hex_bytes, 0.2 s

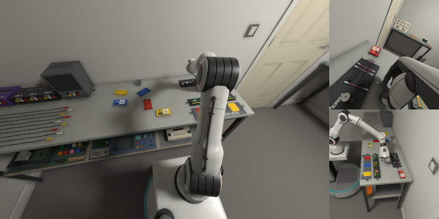R 317 624 744, 1 98 19, 99 -4 15, 0, tips 24 59 154, 27 75 156, 9 62 95, -14 59 85, -30 57 77. Base. Camera 636, 0 78 63, 100 0 0

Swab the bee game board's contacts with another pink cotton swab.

7F17F485B8077A3859FFE8008008008008008008008008008008008007F480D7FC800800800
